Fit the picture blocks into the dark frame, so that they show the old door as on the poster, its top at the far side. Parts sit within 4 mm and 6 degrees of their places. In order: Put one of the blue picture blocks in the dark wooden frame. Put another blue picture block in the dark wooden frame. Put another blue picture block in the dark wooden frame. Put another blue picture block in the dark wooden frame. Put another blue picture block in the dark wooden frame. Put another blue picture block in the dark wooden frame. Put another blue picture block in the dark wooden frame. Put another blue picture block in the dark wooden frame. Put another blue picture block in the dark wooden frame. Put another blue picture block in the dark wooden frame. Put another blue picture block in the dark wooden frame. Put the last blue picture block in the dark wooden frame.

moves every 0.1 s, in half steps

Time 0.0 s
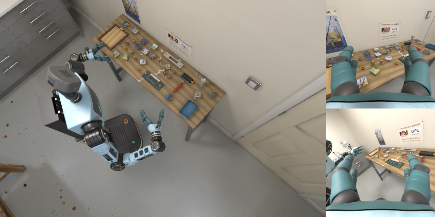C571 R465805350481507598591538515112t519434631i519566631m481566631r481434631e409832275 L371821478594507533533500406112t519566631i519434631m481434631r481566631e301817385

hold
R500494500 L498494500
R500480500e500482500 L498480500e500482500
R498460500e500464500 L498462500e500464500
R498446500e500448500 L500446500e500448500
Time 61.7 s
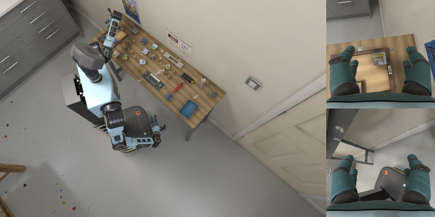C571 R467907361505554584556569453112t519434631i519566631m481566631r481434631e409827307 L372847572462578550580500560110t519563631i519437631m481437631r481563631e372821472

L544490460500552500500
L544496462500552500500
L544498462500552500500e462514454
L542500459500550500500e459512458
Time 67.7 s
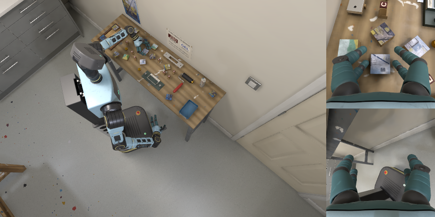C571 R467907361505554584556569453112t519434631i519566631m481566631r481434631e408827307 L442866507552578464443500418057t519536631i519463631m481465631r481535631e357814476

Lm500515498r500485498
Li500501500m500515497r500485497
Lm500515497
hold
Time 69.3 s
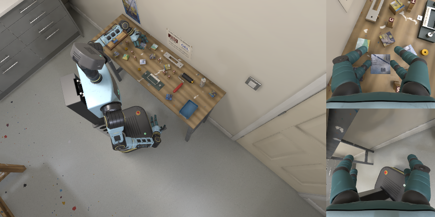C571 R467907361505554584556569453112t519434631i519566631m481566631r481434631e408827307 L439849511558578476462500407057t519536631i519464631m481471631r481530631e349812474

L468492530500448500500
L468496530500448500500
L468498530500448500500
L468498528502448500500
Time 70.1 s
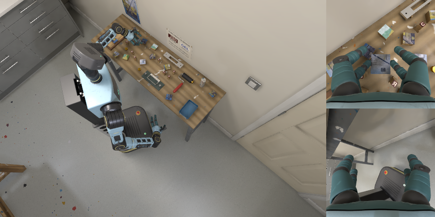C571 R467907361505554584556569453112t519434631i519566631m481566631r481434631e408827307 L429848522562578511517500402057t519536631i519464631m481471631r481530631e343816461

L470498531500448500500
L468498530500448500500
L468498528502448500500
L468498530502448500500
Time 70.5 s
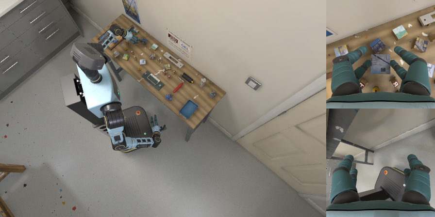C571 R467907361505554584556569453112t519434631i519566631m481566631r481434631e408827307 L424848527556578528544500410057t519536631i519464631m481471631r481530631e343818456

L468500530502448500500
L468500530500448500500e517516477
L468500528500448500500
L468498528500448502500
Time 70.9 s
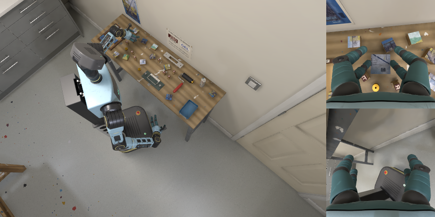C571 R467907361505554584556569453112t519434631i519566631m481566631r481434631e408827307 L419848533546578542567500426056t519536631i519464631m481471631r481530631e346821451

L466498528500448500500
L466498530502448500500
L466500530502448500500
L466500528502448502500
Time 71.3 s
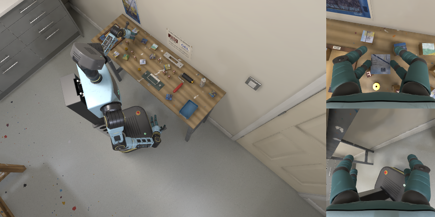C571 R467907361505554584556569453112t519434631i519566631m481566631r481434631e408827307 L413848538533578554585500448056t519536631i519464631m481471631r481530631e351824449

L466500528500448502500
L464498528500448502500e540512502
L464498528500448500500e540512506
L464498528500448500500e541510508
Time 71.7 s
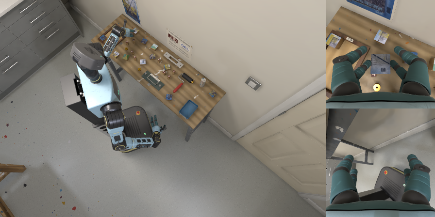C571 R467907361505554584556569453112t519434631i519566631m481566631r481434631e408827307 L407848543516578560596500474056t519536631i519464631m481471631r481530631e357826448

L464500528500446500500e543510510
L464500528500448500500
L464498528502448502500
L465498526502448502500
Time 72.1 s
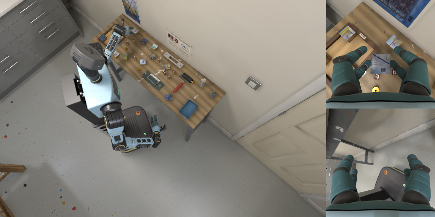C571 R467907361505554584556569453112t519434631i519566631m481566631r481434631e408827307 L401848547499578562600500502056t519536631i519464631m481471631r481530631e364828450

L465498526502448502500
L465498526500448500500
L465498526500448500500
L465498526500448500500e542494537
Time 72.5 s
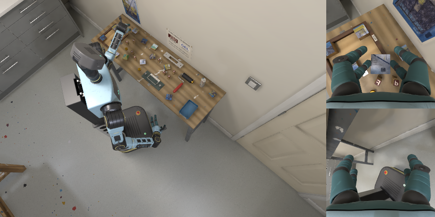C571 R467907361505554584556569453112t519434631i519566631m481566631r481434631e408827307 L395848551481578560596500530056t519536631i519464631m481471631r481530631e372828454

L465500526500448502500e539490540
L465500526500448502500e537488542
L465504526500448500500e539486542
L466512526502448500500e539484542
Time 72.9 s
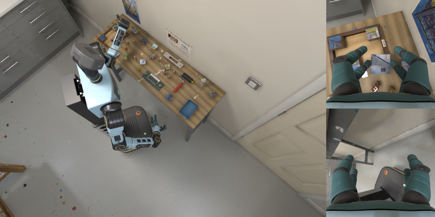C571 R467907361505554584556569453112t519434631i519566631m481566631r481434631e408827307 L389848556465578552583501555056t519536631i519464631m481471631r481530631e378826460

L469530523502454500500
L474546517500462500500
L484546509500476500500
L491534504
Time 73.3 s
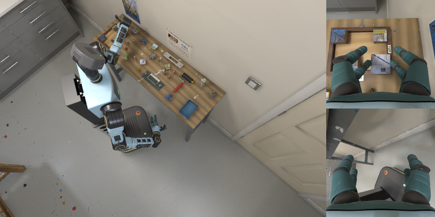C571 R467907361505554584556569453112t519434631i519566631m481566631r481434631e408827307 L385854559454578543569501573056t519536631i519464631m481471631r481530631e382824465

L496520499
L498510498
hold
hold
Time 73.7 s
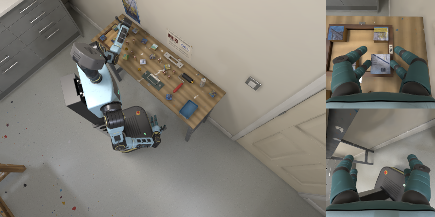C571 R467907361505554584556569453112t519434631i519566631m481566631r481434631e408827307 L385857559453578542567501574056t519536631i519464631m481471631r481530631e383824465

hold
hold
hold
hold
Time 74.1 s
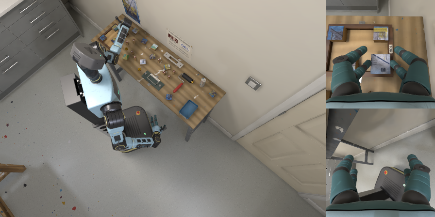C571 R467907361505554584556569453112t519434631i519566631m481566631r481434631e408827307 L385857559454578542568501574056t519536631i519464631m481471631r481530631e383824465

hold
L496502497
L496508497
L496516497
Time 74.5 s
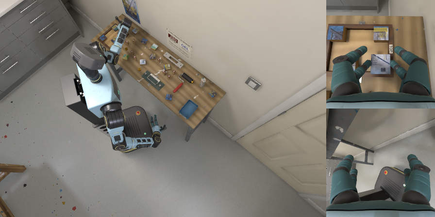C571 R467907361505554584556569453112t519434631i519566631m481566631r481434631e408827307 L385858559454578542568501574056t519536631i519464631m481471631r481530631e383824465

L496520497
L498522498
L498524498
L498522498
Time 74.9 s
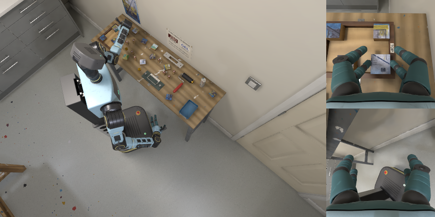C571 R467907361505554584556569453112t519434631i519566631m481566631r481434631e408827307 L384861559453578542568501574056t519536631i519464631m481471631r481530631e383825464

L498518498
L500512498
L502506498
L504502499
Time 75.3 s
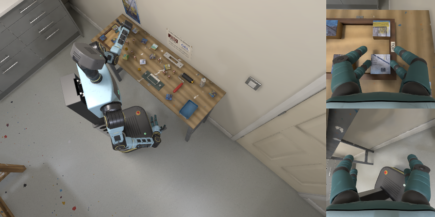C571 R467907361505554584556569453112t519434631i519566631m481566631r481434631e408827307 L384864559453578542568501574056t519536631i519464631m481471631r481530631e383825464

hold
L502498498
hold
hold
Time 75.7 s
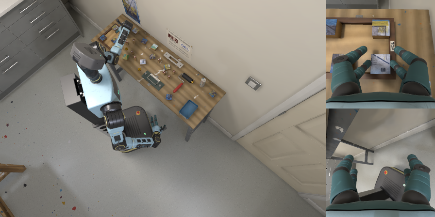C571 R467907361505554584556569453112t519434631i519566631m481566631r481434631e408827307 L385864559453578542568501574056t519536631i519464631m481470631r481530631e383825464

hold
hold
hold
hold
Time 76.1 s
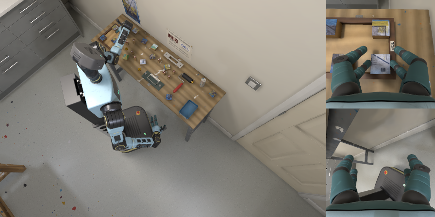C571 R467907361505554584556569453112t519434631i519566631m481566631r481434631e408827307 L385864559453578542568501574056t519536631i519464631m481470631r481530631e383825464

Lm500507499r500493499
L498496498502500498500m500501500r500501500
L498494498t500502500i500498500m500498500r500502500
L498492498t500505500i500495500m500496500r500504500
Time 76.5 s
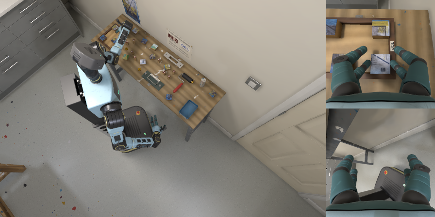C571 R467907361505554584556569453112t519434631i519566631m481566631r481434631e408827307 L385864559454578542568500574057t519537631i519464631m481469632r481531632e383825464

L498486498t500511500i500489500m500485499r500515499
L500478498t500521500i500478500m500472499r500527499
L502458498t500523500i500476500m500471499r500529499
L509440498500502500500t500516499i500483499e498496508
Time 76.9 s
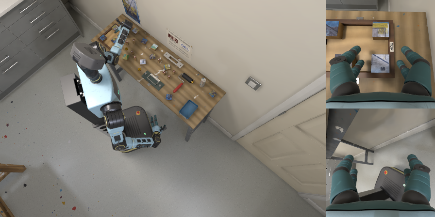C571 R467907361505554584556569453112t519434631i519566631m481566631r481434631e408827307 L385861559454578543568500574095t519556632i519445632m481447632r481553632e383825464

L532434492500508500500t500507499
L561440487500512500500i500497500r500504500
L589458482500518500500i500499500m500499500
L608474480500520500500
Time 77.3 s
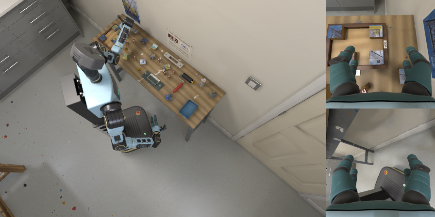C571 R467907361505554584556569453112t519434631i519566631m481566631r481434631e408827307 L393852558456578545571499570110t519563631i519437631m481437631r481563631e385824465

L616488479500522500500
L614496479500524500500e538496495
L601500481502520500500e531496496
L583504483502518498500
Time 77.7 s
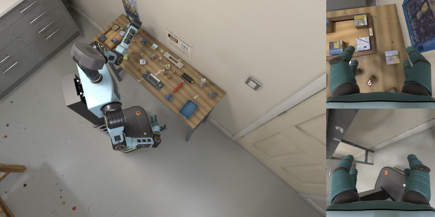C571 R468907361505554584555569453112t519434631i519566631m481566631r481434631e408827307 L411850555462578550579500561110t519563631i519437631m481437631r481563631e392823464

L553504488
L528502493500506498500
hold
L500500498
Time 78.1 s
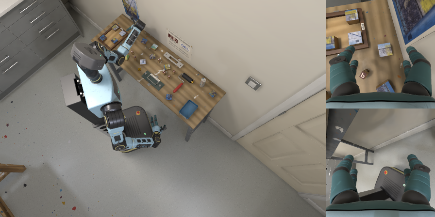C571 R467907361505554584556569453112t519434631i519566631m481566631r481434631e408827307 L418851554464577552582499557110t519563631i519437631m481437631r481563631e394823464

hold
hold
hold
hold
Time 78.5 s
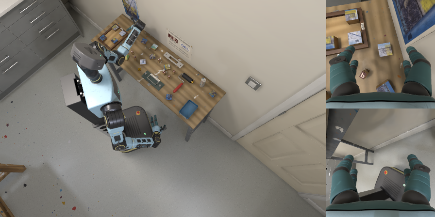C571 R467907361505554584556569453112t519434631i519566631m481566631r481434631e408827307 L418851554465578552582499557110t519563631i519437631m481437631r481563631e394823463

B501497500
B504493500
B507487500
B510482499
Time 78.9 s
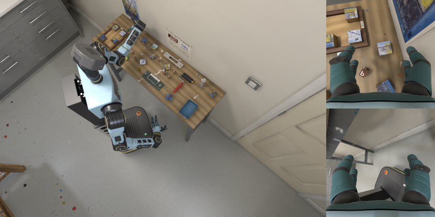C571 R469907359505554584556568453112t519434631i519566631m481566631r481434631e411827305 L419851552465578552582499557110t519563631i519437631m481437631r481563631e396823462

B512477499
B515472499
B517467500
B520462499
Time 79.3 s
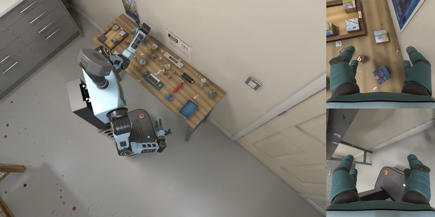C571 R479907351505554584555569453112t519434631i519566631m481566631r481434631e420827296 L429851544465578552582499557110t519563631i519437631m481437631r481563631e406823453

B522458499
B525453499
B527449499
B529446499
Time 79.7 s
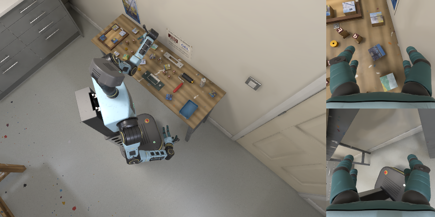C571 R494907336505554584555569453112t519434631i519566631m481566631r481434631e435827282 L445851529465578552582499557110t519563631i519437631m481437631r481563631e421823439

B530443499
B531440499
B533437498
B534435498
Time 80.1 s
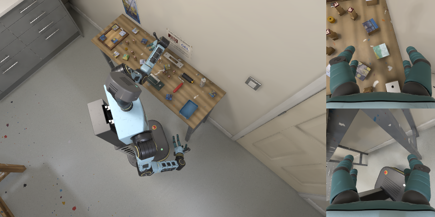C571 R514907318505554584555569453112t519434631i519566631m481566631r481434631e455827264 L466851511465578552583499556110t519563631i519437631m481437631r481563631e442823421

B535433499
B536432499
B537431498
B537430498
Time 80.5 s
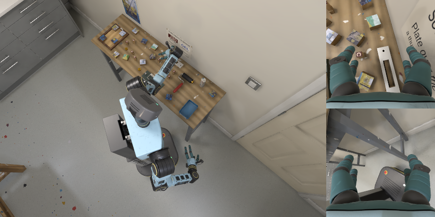C571 R538907296506554584555569452112t519434631i519566631m481566631r481434631e478827242 L490851489465578553583499556110t519563631i519437631m481437631r481563631e465823399

B537430498
B536430499
B536431499
B536432499
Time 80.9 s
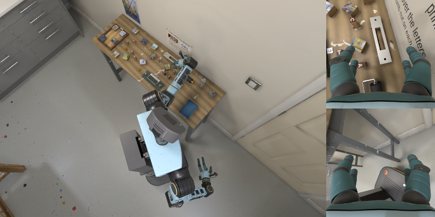C571 R561907274506554584555569452112t519434631i519566631m481566631r481434631e501827220 L515851467465577553583499556110t519563631i519437631m481437631r481563631e489823377

B535434498
B534436498
B532438499
B531441499
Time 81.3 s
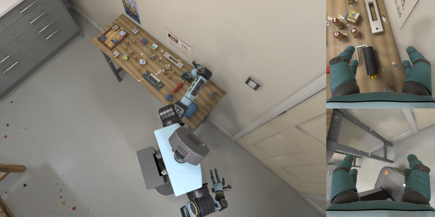C571 R583907253506554584554569452112t519434631i519566631m481566631r481434631e523827200 L538851446466577553583499555110t519563631i519437631m481437631r481563631e512823357

B529444499
B528447498
B526451499
B524455499
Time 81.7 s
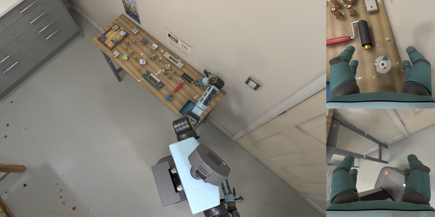C571 R601907235507554584554569452112t519434631i519566631m481566631r481434631e540827183 L556851429466577553584499555110t519563631i519437631m481437631r481563631e530823340

B522459499
B519463499
B516469499
B514474500
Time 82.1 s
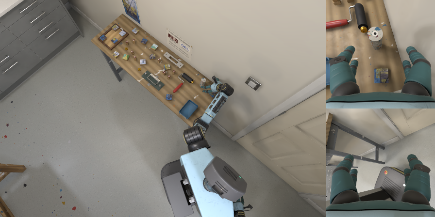C571 R614907223507554584554569452112t519434631i519566631m481566631r481434631e553827171 L569851417466577553584499555110t519563631i519437631m481437631r481563631e543823328

B512479500
B509484500
B505489499
B502494499
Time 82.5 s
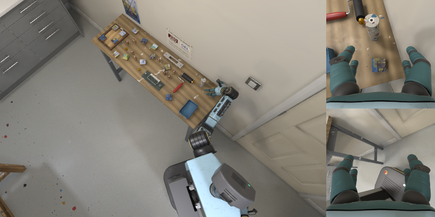C571 R619907218507554584554569452112t519434631i519566631m481566631r481434631e559827165 L575851412466577553584499555110t519563631i519437631m481437631r481563631e549823322

hold
hold
hold
hold
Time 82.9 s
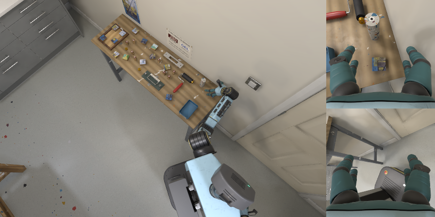C571 R619907217507554584554569451112t519434631i519566631m481566631r481434631e559827165 L575851411466578553584499555110t519563631i519437631m481437631r481563631e549823322

hold
hold
hold
hold
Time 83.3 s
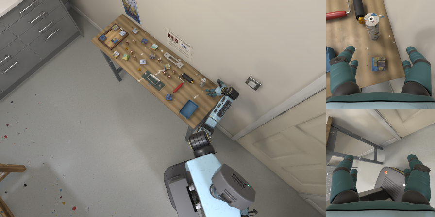C571 R619907217507554584554569452112t519434631i519566631m481566631r481434631e559827165 L575851411466578553584499555110t519563631i519437631m481437631r481563631e549823322

L499502485500498500500
L499506473500496500500
L499506471
hold
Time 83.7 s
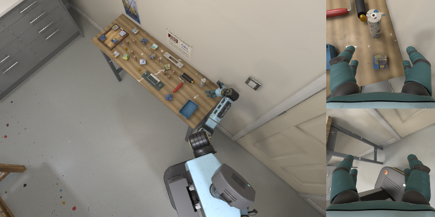C571 R619907217507554584554569451112t519434631i519566631m481566631r481434631e559827165 L575852409465578553583499556110t519563631i519437631m481437631r481563631e549824320

hold
hold
L498500498498500502500
hold
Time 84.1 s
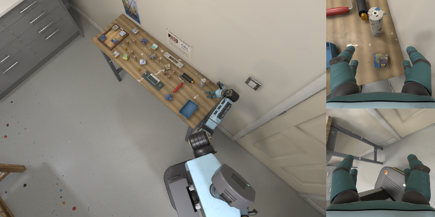C571 R619907217507554584554569451112t519434631i519566631m481566631r481434631e559827165 L575852408465578552583499556110t519563631i519437631m481437631r481563631e549824319

hold
hold
L495522505500498500500t500493500i500506500m500507500r500494500
L491546513500496500500t500487500i500512500m500513500r500488500
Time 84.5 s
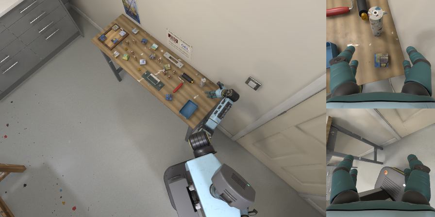C571 R619907217507554584554569452112t519434631i519566631m481566631r481434631e559827165 L575853408464578552583500556108t519562631i519438631m481438631r481562631e549824320

L491566515t500488500i500512500
L494570511t500488500i500511500m500512500r500489500
L495556505500498498500t500488500i500511500m500512500r500489500
L496540501t500488500i500512500m500512500r500489500
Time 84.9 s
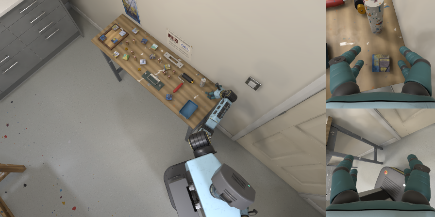C571 R619907217507554584554569451112t519434631i519566631m481566631r481434631e559827165 L574863410463578551582501558078t519546631i519452631m481453631r481549631e549824320

Lt500495500i500511500m500511500r500489500
L498510498t500495500i500504500m500505500r500496500
Li500505500m500504500r500496500
Lt500498500i500503500m500503500
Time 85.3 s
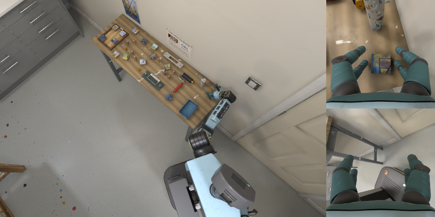C571 R619907217507554584554569451112t519434631i519566631m481566631r481434631e559827165 L574866410464578551581500558061t519538631i519460631m481462631r481540631e549824320

Lt500493499i500512499m500512499r500488499
Lt500498500i500503500m500503500r500497500
Lm500511500r500488500
Lm500510500r500491501
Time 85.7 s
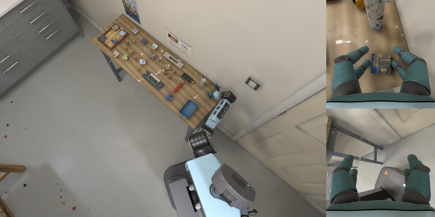C571 R619907217507554584554569452112t519434631i519566631m481566631r481434631e559827165 L574866410464578551581500558052t519535631i519467631m481469631r481534631e549824320

Li500498500m500515497r500485498
Lm500515497r500485497
Lr500485497
hold
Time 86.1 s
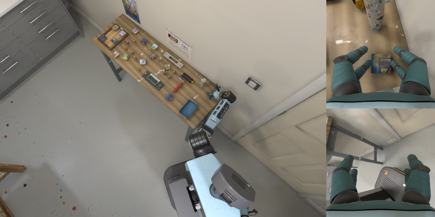C571 R619907217507554584554569452112t519434631i519566631m481566631r481434631e559827165 L574866410464578551581500558054t519535631i519465631m481472631r481531632e549824320

hold
hold
hold
hold
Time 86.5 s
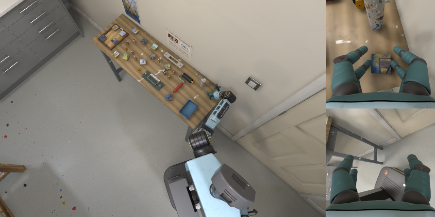C571 R619907217507554584554569452112t519434631i519566631m481566631r481434631e559827165 L574866410464578551581500558054t519535631i519465631m481472631r481531632e549824320

L498472500
L496446499500502500500
L485420501500508500500e483504503
L471410503500516500500e467508502
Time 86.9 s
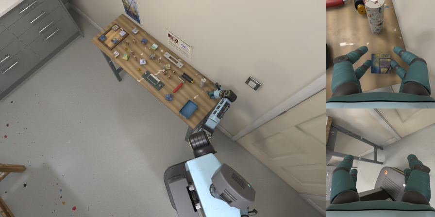C571 R619907217507554584554569451112t519434631i519566631m481566631r481434631e559827165 L574860410464578551582500557054t519535631i519465631m481472631r481531632e549824320

L450420507500528500500
L433436510502538500500
L422460512502546500500
L418478511502548500500
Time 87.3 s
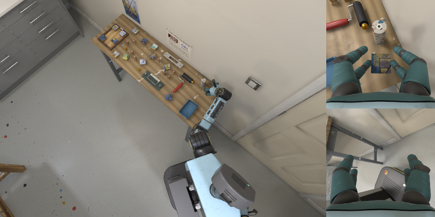C571 R619907217507554584554569452112t519434631i519566631m481566631r481434631e559827165 L565849411474578557591499542054t519535631i519465631m481472631r481531632e539827319

L417490510500550500500
L417494510500548500500e400500479
L417496510502548500500
L417496510502548500500
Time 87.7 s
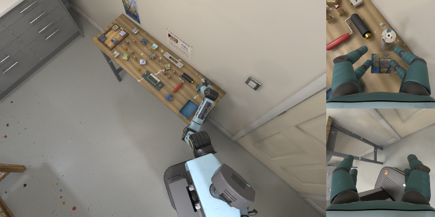C571 R619907217507554584554569452112t519434631i519566631m481566631r481434631e559827165 L553848413490578562599500516054t519535631i519465631m481472631r481531632e523827315

L417498510502550500500
L415498510500550500500
L415498508500550500500
L415496508500548500500
